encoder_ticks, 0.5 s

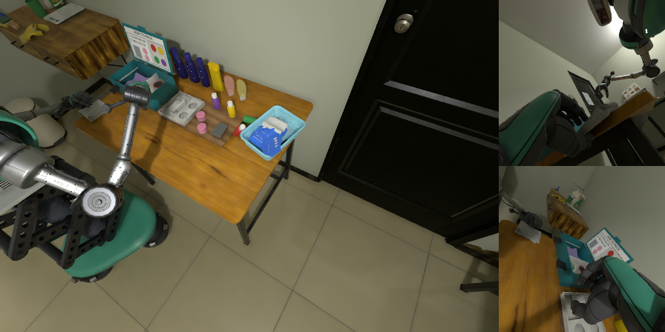R joints 14 54 15 115 97 -74 -40, 477 -275 904, 18 26 -95, 51 80 31, 28, tips 15 26 124, 21 68 125, 4 69 125, -12 69 122, -28 70 110. L joints 28 27 -12 49 141 -103 -113, 451 198 717, 9 -96 -26, -3 25 -97, 21, tips 15 -28 124, 21 -63 125, 4 -63 125, -13 -64 121, -28 -67 109. Torso joints 171. Base. Camera 98 -1014 1528, 42 30 -86, 47 -88 -7
2211,2667,2215,3359,3149,1203,1599,28,15,26,124,21,68,125,4,69,125,-12,69,122,-28,70,110,2365,2355,1906,2600,3654,872,759,21,15,-28,124,21,-63,125,4,-63,125,-13,-64,121,-28,-67,109,171,0,0,2048

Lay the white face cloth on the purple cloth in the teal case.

2211,2667,2215,3359,3149,1203,1599,28,15,25,124,21,68,125,4,69,125,-12,69,122,-27,70,109,2365,2355,1906,2600,3654,872,759,3,15,-37,124,21,-54,126,4,-53,126,-13,-55,122,-28,-56,109,171,0,0,2048
